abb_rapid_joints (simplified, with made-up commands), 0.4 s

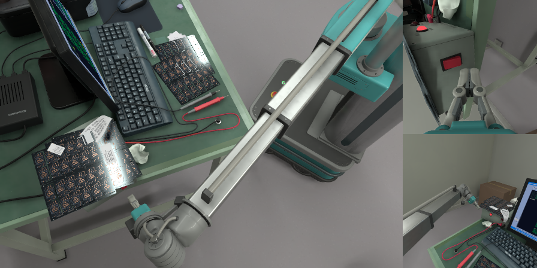R joints -83 276 276 -55 -103 9, 316 965 809, 77 -31 -57, -53 21 -82, 0. Torso joints 420. Camera 100 1078 1610, 20 -41 -89, -84 -55 7
MoveAbsJ [-83.5,275.6,275.6,-54.6,-102.6,8.6], v10, fine, tool0;
g_MoveTo 0.0;
Set_torso [420.2];

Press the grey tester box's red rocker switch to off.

MoveAbsJ [-81.7,271.7,271.7,-51.9,-100.9,8.0], v80, fine, tool0;
